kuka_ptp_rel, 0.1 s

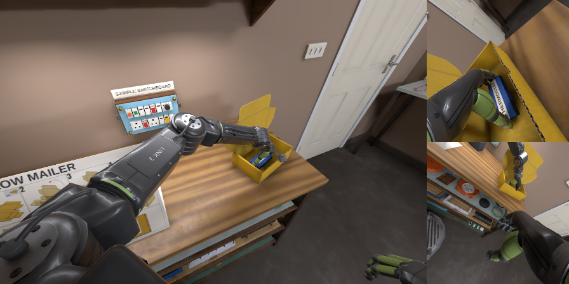R joints 51 89 -62 138 82 -45 -1, 330 -238 131, 1 1 -100, 64 77 2, 63, tips 15 8 125, 21 86 125, 4 86 125, -13 86 121, -27 88 109. L joints 84 15 -115 52 69 -37 36, 688 134 20, 6 18 -98, -95 30 0, 96, tips 15 15 122, 21 -106 124, 4 -105 126, -13 -104 122, -28 -101 104. Torso joints 453. Base. Head 31 40. Camera 96 42 591, 65 40 -64, 52 -85 0

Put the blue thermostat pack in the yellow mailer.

R: GRIP(62.8)
L: PTP_REL {A1 0.02, A2 0.02, A3 -0.01, A4 0.06, A5 -0.04, A6 -0.01, A7 0.06}
L: GRIP(92.6)
L: SET_thumb({thumb_x 0.4, thumb_y 7.9, thumb_z -2.1})
L: SET_index({index_x -0.4, index_y -4.9, index_z -2.0})
L: SET_middle({middle_x 0.0, middle_y -2.4, middle_z -0.5})
L: SET_ring({ring_x 0.0, ring_y -2.4, ring_z -0.5})
